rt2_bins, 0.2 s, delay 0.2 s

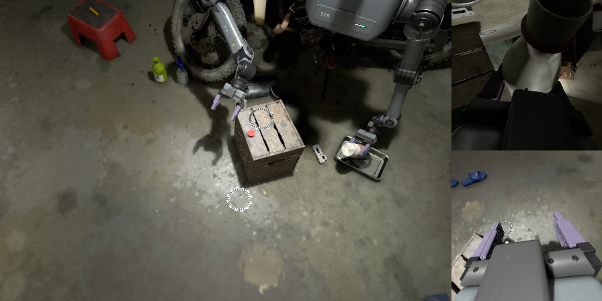R 455 -332 440, 80 -14 -58, -17 -98 0, 94. L 218 304 163, 93 -32 -17, 36 83 43, 69. Base. Camera 1149 5 1613, -40 -19 -90, -42 91 0

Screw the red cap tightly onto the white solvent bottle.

0 128 128 128 128 128 128 0 128 128 128 128 128 128 90 128 128 128
